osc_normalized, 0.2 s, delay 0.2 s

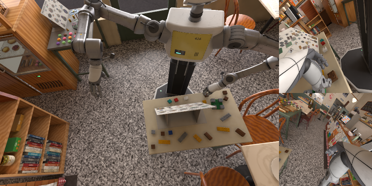R 503 -439 556, 0 0 -100, 100 0 0, 104, tips 9 -10 133, 25 112 135, 6 113 135, -11 113 131. L 133 262 62, 0 0 -100, -49 87 0, 40, tips 14 -23 133, 26 -78 135, 7 -79 135, -11 -43 71. Base. Camera 834 -46 1268, -42 -21 -88, -26 96 -11

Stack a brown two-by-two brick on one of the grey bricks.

[0.000, 0.000, 0.000, 0.000, 0.000, 0.000, -1.00, 0.000, 0.000, 0.000, 0.000, 0.000, 0.000, 0.000, 0.000, 0.000, 0.000, 0.000, 0.000, 0.005, 0.000, -0.079, 0.000, 0.000, 0.000, 0.24, 0.000, 0.000, 0.000, 0.000, 0.000, 0.000, 0.000, 0.000, 0.000, 0.000, 0.000, 0.000, 0.000, 0.000, 0.000]
